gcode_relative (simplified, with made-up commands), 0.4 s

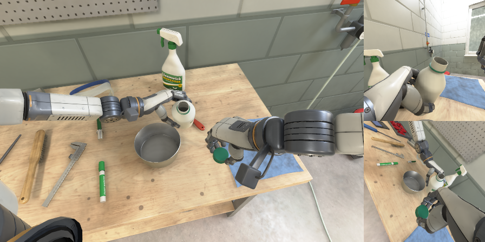R 342 -13 187, -1 0 -100, 54 84 0, 29, tips 15 25 124, 21 69 125, 4 68 125, -12 62 122, -28 64 109. L 475 123 139, 12 -69 -71, -86 29 -43, 61, tips 15 -9 125, 20 -84 125, 3 -85 125, -13 -81 122, -28 -88 110. Camera 112 21 599, 58 17 -80, 28 -96 0

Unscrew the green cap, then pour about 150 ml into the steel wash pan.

T1 G91 G1 X-1.0 Y1.3 Z-92.8 A-0.1 B0.2 C-0.5 S14.2
T2 G91 G1 X28.6 Y63.9 Z-16.3 A4.9 B-10.7 C-5.2 S45.9
